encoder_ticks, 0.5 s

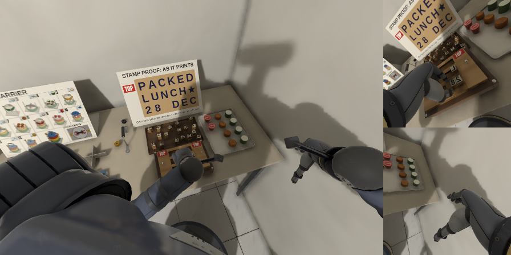R joints 52 45 -59 133 35 -98 69, 458 -146 261, 0 0 -100, 100 0 0, 96, tips 15 -12 123, 21 106 124, 4 106 125, -13 107 122, -28 104 102. L joints -14 8 -26 126 -34 -97 66, 357 195 75, 0 0 -100, -67 -74 0, 6, tips 15 -32 124, 16 -61 126, 7 -45 62, -10 -42 56, -22 -42 51. Torso joints 785. Base. Head 29 52. Camera 115 37 709, 53 30 -79, 49 -87 0
2638,2557,1381,3556,2451,936,2829,96,15,-12,123,21,106,124,4,106,125,-13,107,122,-28,104,102,1893,2143,1757,3481,1658,942,2802,6,15,-32,124,16,-61,126,7,-45,62,-10,-42,56,-22,-42,51,785,0,0,2048,2383,2642

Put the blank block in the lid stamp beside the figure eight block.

2638,2557,1381,3556,2451,936,2829,96,15,-12,123,21,106,124,4,106,125,-13,107,122,-28,104,102,1903,2142,1763,3503,1662,919,2780,11,15,-28,124,15,-65,126,7,-45,64,-10,-40,58,-21,-41,51,785,0,0,2048,2383,2642
